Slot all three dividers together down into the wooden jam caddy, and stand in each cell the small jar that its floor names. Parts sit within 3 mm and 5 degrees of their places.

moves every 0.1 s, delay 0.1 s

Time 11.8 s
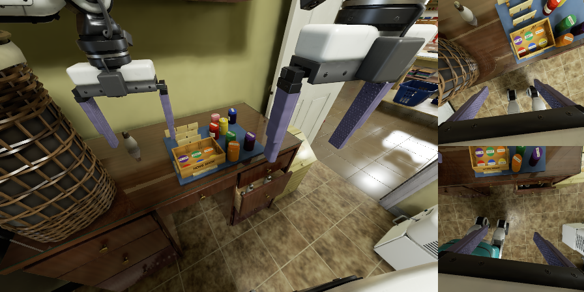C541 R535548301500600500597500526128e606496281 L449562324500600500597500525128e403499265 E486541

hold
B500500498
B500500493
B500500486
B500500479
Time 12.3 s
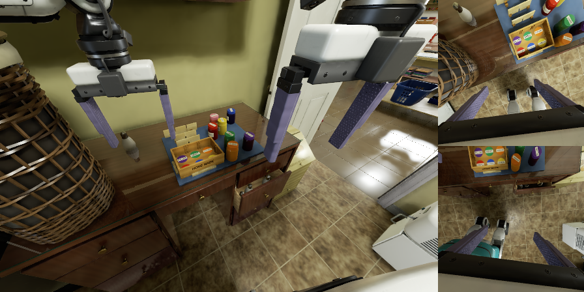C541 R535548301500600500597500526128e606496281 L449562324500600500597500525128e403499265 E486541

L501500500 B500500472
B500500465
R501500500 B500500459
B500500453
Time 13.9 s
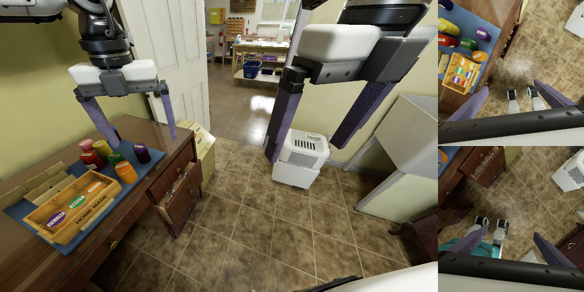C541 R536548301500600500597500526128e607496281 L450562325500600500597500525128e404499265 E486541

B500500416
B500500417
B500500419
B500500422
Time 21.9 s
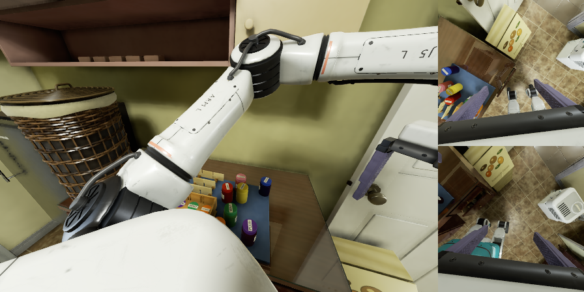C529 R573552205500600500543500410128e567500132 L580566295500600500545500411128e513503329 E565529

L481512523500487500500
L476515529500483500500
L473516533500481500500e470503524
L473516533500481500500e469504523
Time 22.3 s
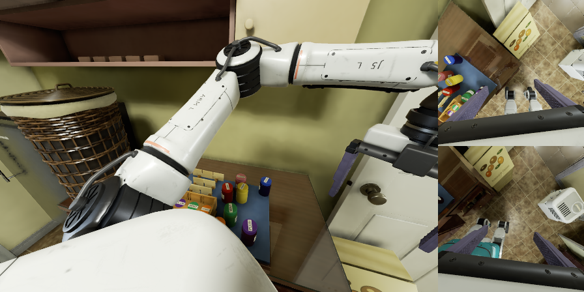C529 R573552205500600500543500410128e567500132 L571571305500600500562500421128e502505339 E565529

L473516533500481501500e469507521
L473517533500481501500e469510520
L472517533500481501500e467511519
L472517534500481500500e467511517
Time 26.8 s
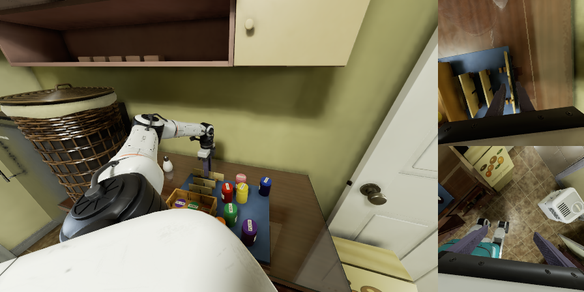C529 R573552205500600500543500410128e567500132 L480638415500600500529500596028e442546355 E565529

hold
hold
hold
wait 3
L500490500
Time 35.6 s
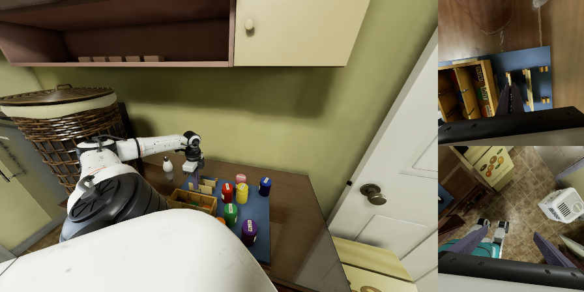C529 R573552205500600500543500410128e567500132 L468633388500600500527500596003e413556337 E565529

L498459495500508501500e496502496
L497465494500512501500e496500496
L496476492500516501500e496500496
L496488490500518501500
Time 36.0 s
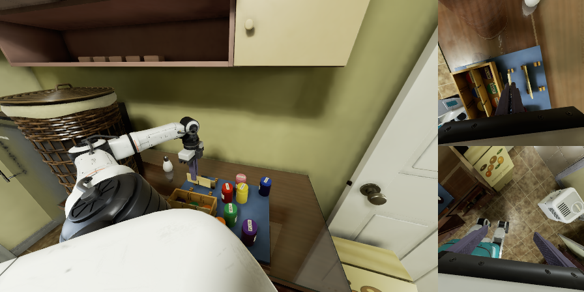C529 R573552205500600500543500410128e567500132 L467618385499600501543499590003e411557334 E565529

L495496489499519501500
L495499489499519501500
L496500490500519500500
L496501490500520500500e493504491
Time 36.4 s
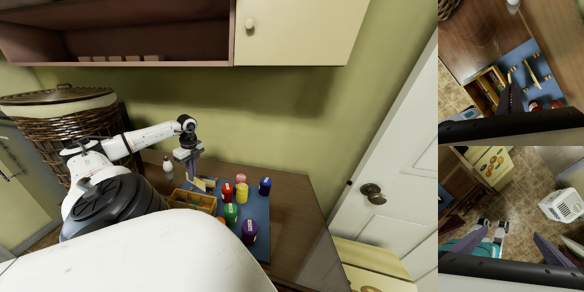C529 R573552205500600500543500410128e567500132 L464617380499600501570500571003e408556331 E565529

L496500490500520500500
L496500490500519500500
L495500489500519501500
L495500489501519501500e493502490
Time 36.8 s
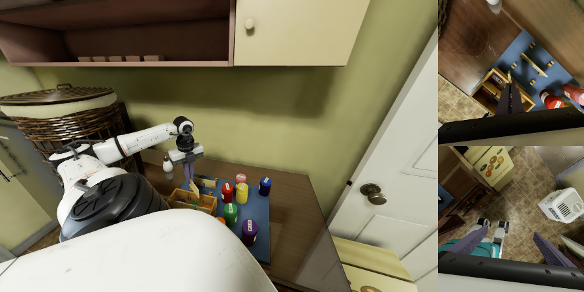C529 R573552205500600500543500410128e567500132 L463617376499600502586500551003e405557328 E565529

L496500490501519500500e493502490
L496500490500520500500e493502490
L496500490500520500500e494500491
L496501490500519500500e494501490
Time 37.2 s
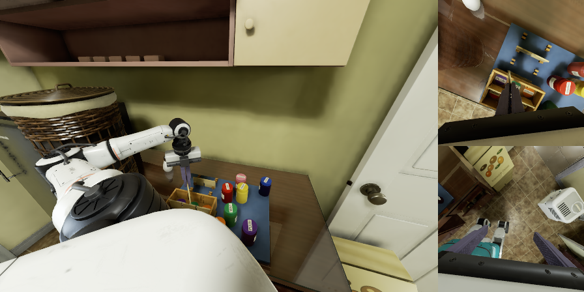C529 R573552205500600500543500410128e567500132 L461617371499600503597500523003e402557323 E565529

L495501489500519500500e494502489
L496501489500519500500
L496501490501519500500
L496502490501519500500
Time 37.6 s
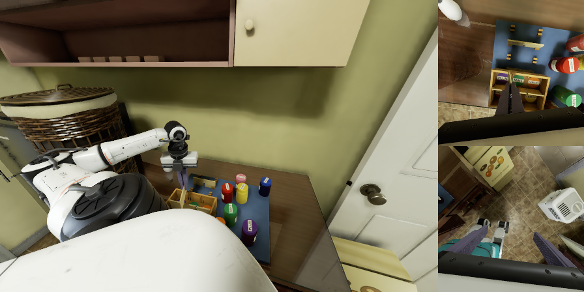C529 R573552205500600500543500410128e567500132 L459618367500600504600500494003e399558318 E565529

L496503491500517500500e495502490
L497504493500513500500
L498505496500508500500
L499506498
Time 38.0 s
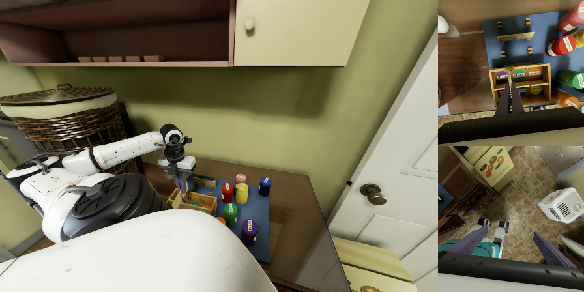C529 R573552205500600500543500410128e567500132 L458620363501600505596500474003e398558314 E565529

L500506499500501500500
hold
L500501500
hold
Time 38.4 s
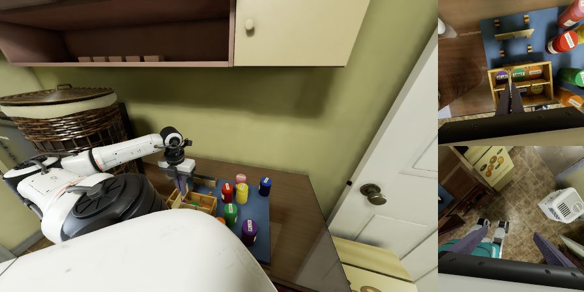C529 R573552205500600500543500410128e567500132 L458621363501600505596500473003e398558314 E565529

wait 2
L501503501
L501505501
L500505501
L500504500
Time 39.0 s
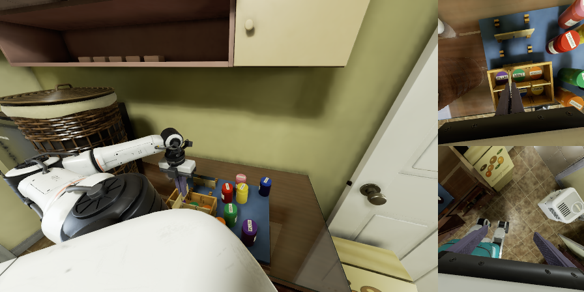C529 R573552205500600500543500410128e567500132 L458623364501600505596500473003e398558314 E565529

L500504499
L500504499
L500504500499500501500
L500505501497500501500
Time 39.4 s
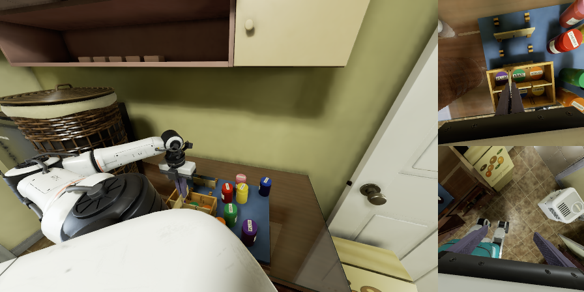C529 R573552205500600500543500410128e567500132 L458625364501600504596500473003e398558315 E565529

L500507501497500501500
L500510502497500501500e504502507
L500511501e503504504
L500510501
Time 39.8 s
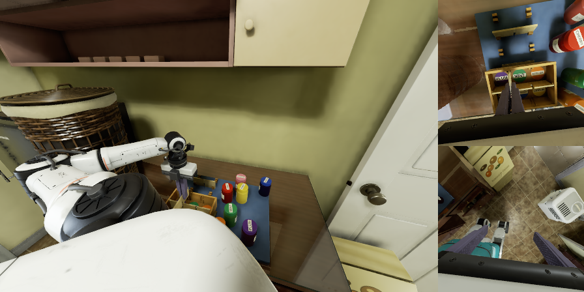C529 R573552205500600500543500410128e567500132 L458628364500600500596500473003e399558318 E565529

L500509500
L500509500
L500506500
hold
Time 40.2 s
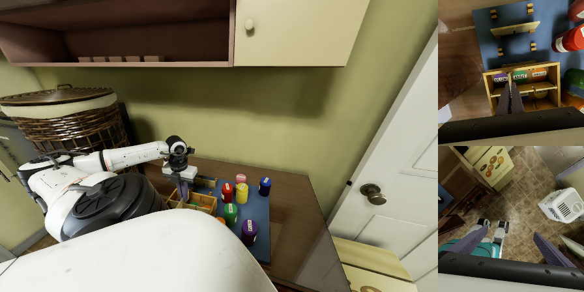C529 R573552205500600500543500410128e567500132 L458631364500600500596500473003e399558318 E565529

hold
L500504500
L500508500
L500510501
L500510500
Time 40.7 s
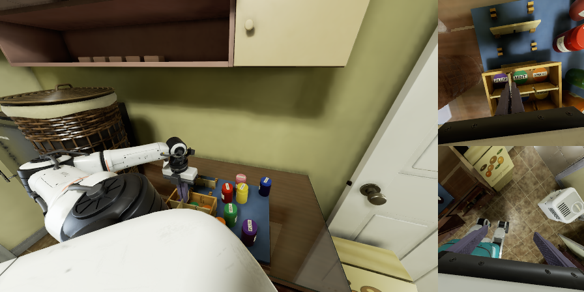C529 R573552205500600500543500410128e567500132 L458633364500600500596500473003e400558318 E565529

L500508500
L500507500
L500507500e500504499
L500507500
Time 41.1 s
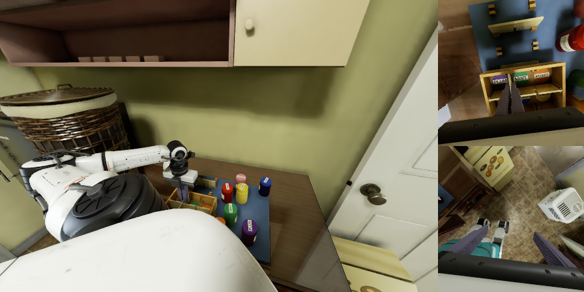C529 R573552205500600500543500410128e567500132 L458636364500600500596500473003e400559319 E565529

hold
hold
L500504500
L500502500500500500525
L500501500
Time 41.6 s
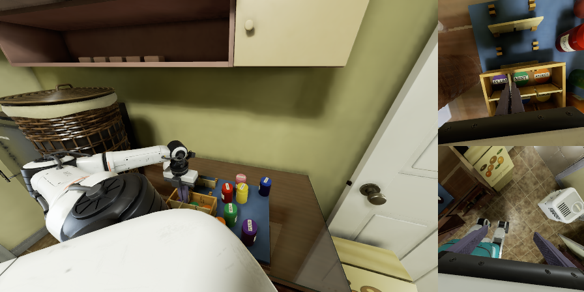C529 R573552205500600500543500410128e567500132 L458636364499600500596501473003e400559318 E565529

hold
hold
hold
hold
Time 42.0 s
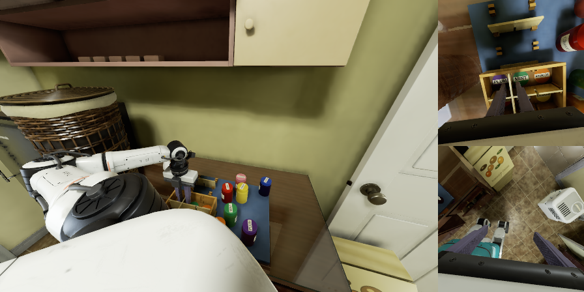C529 R573552205500600500543500410128e567500132 L458636364499600500596501473028e400559318 E565529

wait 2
L500489500
L500477501500499500500e499498499
L501469502500496500500e500500500
L502466506500493500500e502499504
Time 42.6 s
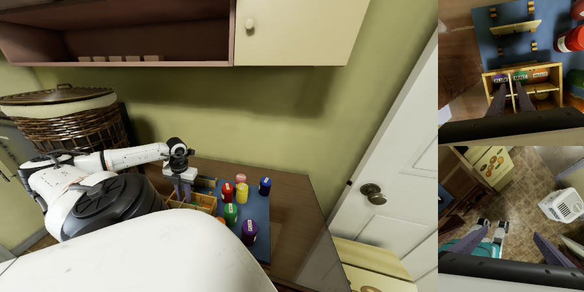C529 R573552205500600500543500410128e567500132 L458629364499600500597501475028e399558318 E565529

L504474510500488500500e505499509
L505486513500484500500
L506495515500481500500
L506499515500481500500
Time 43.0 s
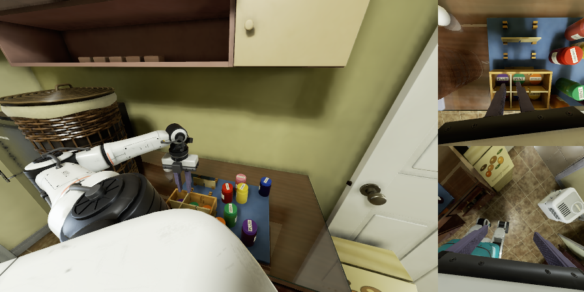C529 R573552205500600500543500410128e567500132 L460620369500600500600500494028e402558322 E565529

L506500515500481500500
L506500516500480500500e508500512
L506500516500480500500e509502512
L506500516500481500500e508500511
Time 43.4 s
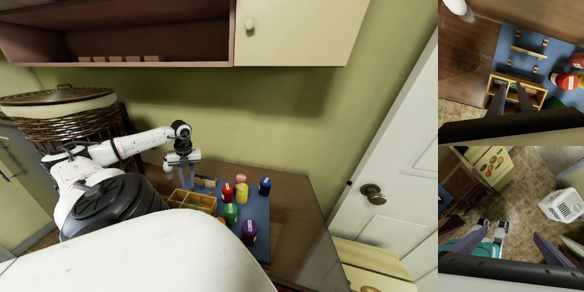C529 R573552205500600500543500410128e567500132 L462620376500600500597500524028e406557328 E565529

L506500516501481500500e509500511
L505500516501481500500
L505500516500481500500
L506501515500480500500
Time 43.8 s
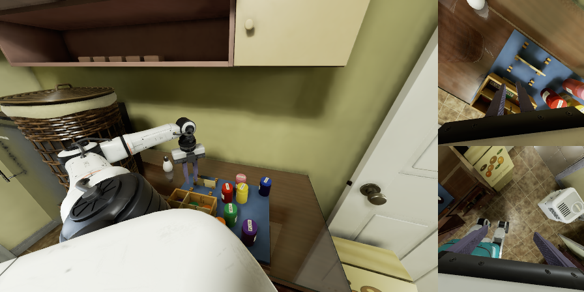C529 R573552205500600500543500410128e567500132 L465620383500600500586500551028e410556333 E565529

L506501515501480500500
L506500515501481500500
L506501516500481500500e510499510
L506502516500481500500e511500510
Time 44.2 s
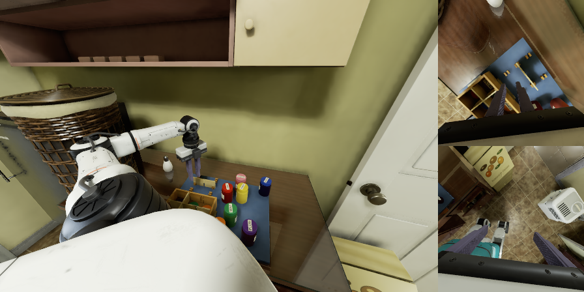C529 R573552205500600500543500410128e567500132 L468620390499600500564501577028e414555338 E565529

L506502516500481500500
L505503515501481500500
L505506515501481500500
L505509514501483500500
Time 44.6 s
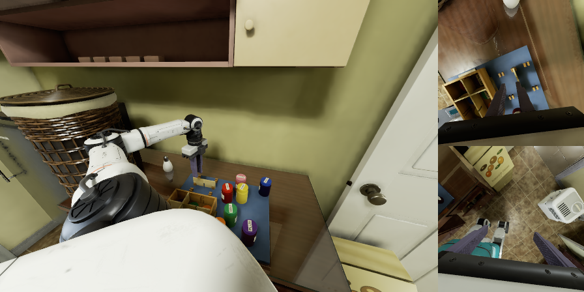C529 R573552205500600500543500410128e567500132 L470622396499600500543500590028e419553342 E565529

L504511510500487500500
L502511506500492500500
L501508503
hold
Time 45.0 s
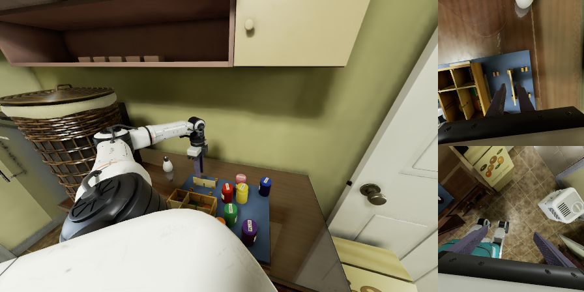C529 R573552205500600500543500410128e567500132 L471626400499600500527501596028e422552345 E565529

hold
hold
L500507500
L500514500
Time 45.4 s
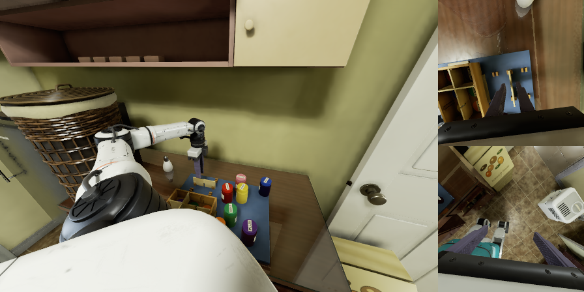C529 R573552205500600500543500410128e567500132 L471628400499600500527500596028e422552345 E565529

L500519500e501503500
L500520500
L500517501
L500514500500499500472
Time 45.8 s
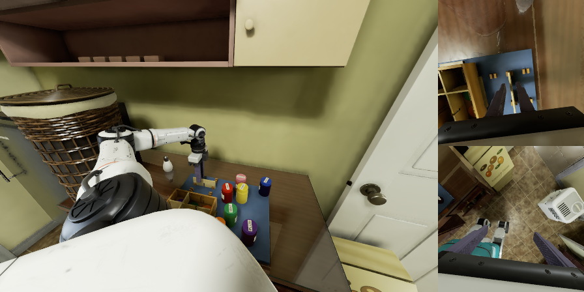C529 R573552205500600500543500410128e567500132 L471636400499600500527500596028e423552345 E565529

L500509499
L500504500
hold
hold
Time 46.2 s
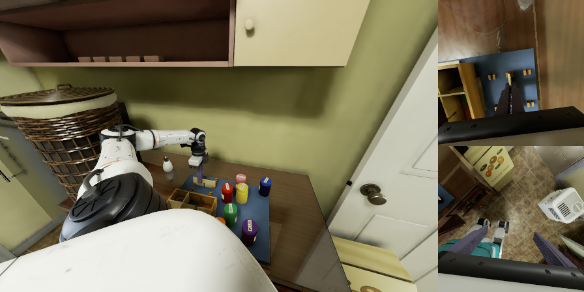C529 R573552205500600500543500410128e567500132 L471638400499600500526501596003e423552346 E565529

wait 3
L500491500
L500479500500501499500
L500467498500502499500
L500462495500505500500
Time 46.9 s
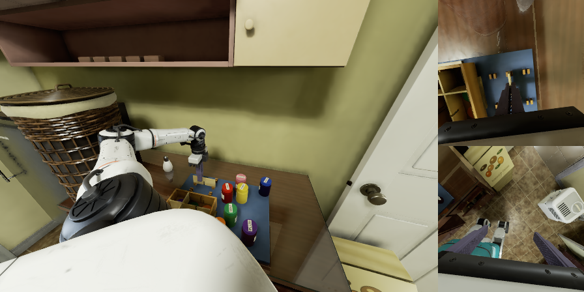C529 R573552205500600500543500410128e567500132 L471632400500600500527500596003e421552344 E565529

L500468492500509501500e494504495
L501479489500512501500e494504495
L501490486500516501500e494503495
L500497483500518501500e493503494
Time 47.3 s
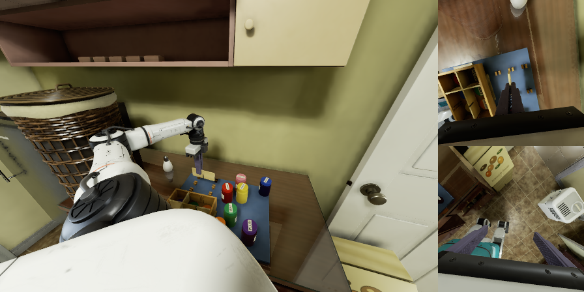C529 R573552205500600500543500410128e567500132 L471619395499600501545500590003e418553342 E565529

L501500483500518501500e492503493
L501500483500518501500e492502493
L501500483500518500500e493504493
L500500483499519500500
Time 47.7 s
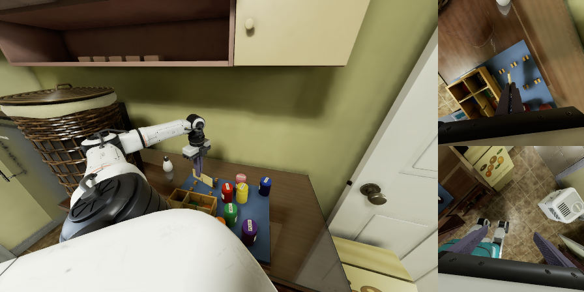C529 R573552205500600500543500410128e567500132 L472619389498600502565500576003e415555339 E565529

L501500483499519500500
L501501483500518501500
L501500484500518501500
L501500484500518500500
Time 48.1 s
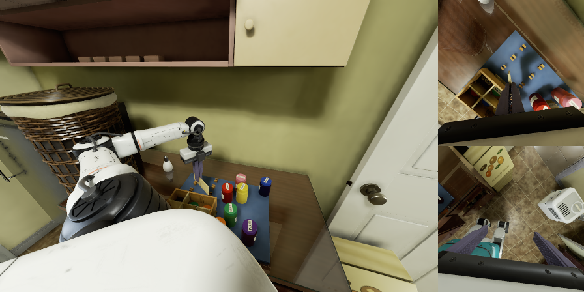C529 R573552205500600500543500410128e567500132 L472619381498600502585500552003e412555336 E565529

L501500483500518500500e493504492
L501500483500518500500e493505492
L501500483500518500500e494502493
L501500483500518500500e494501493
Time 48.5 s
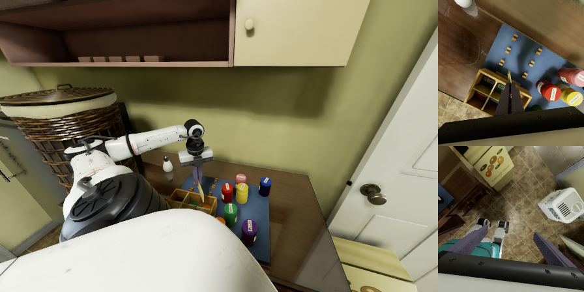C529 R573552205500600500543500410128e567500132 L473619373499600503596500527003e409556332 E565529

L501500484500518500500e493502492
L501500484500519500500
L501500483500519500500
L501500483500518500500
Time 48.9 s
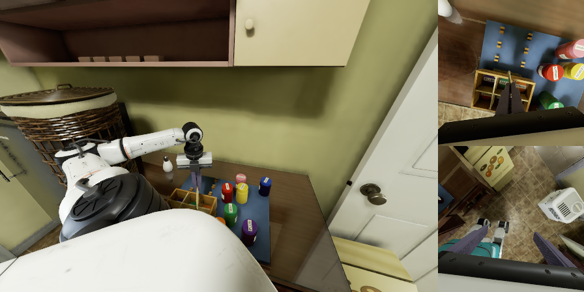C529 R573552205500600500543500410128e567500132 L473619367500600504600500502003e406557329 E565529

L501500484500517500500
L501500486500516500500e496503494
L500501490500511500500
L500502494500506500500
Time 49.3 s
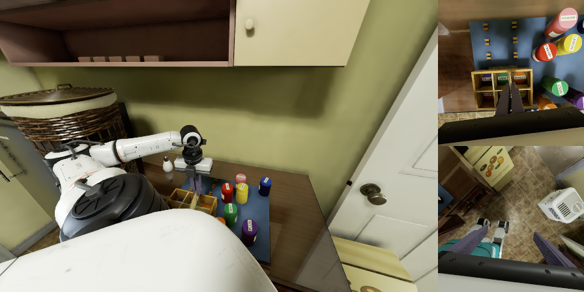C529 R573552205500600500543500410128e567500132 L474619360501600504597500477003e404557326 E565529

L500504497500503500500
L500505499
hold
L500501500
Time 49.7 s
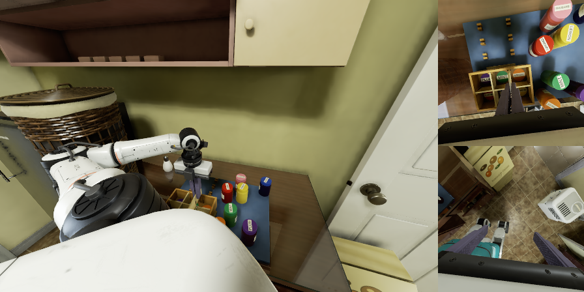C529 R573552205500600500543500410128e567500132 L473621359501600504596500474003e404557326 E565529

hold
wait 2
L501502500
L501505501501500500500
L500506501
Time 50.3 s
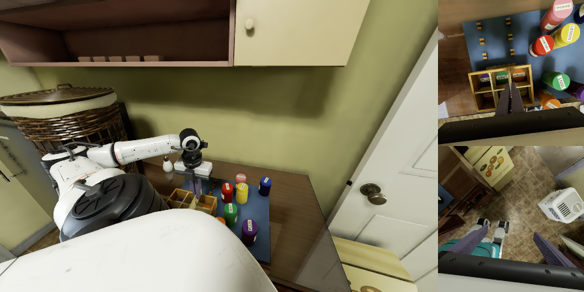C529 R573552205500600500543500410128e567500132 L474622359501600505596500474003e404557326 E565529

L500504500
L500503499
L500504499
L500505500499500500500
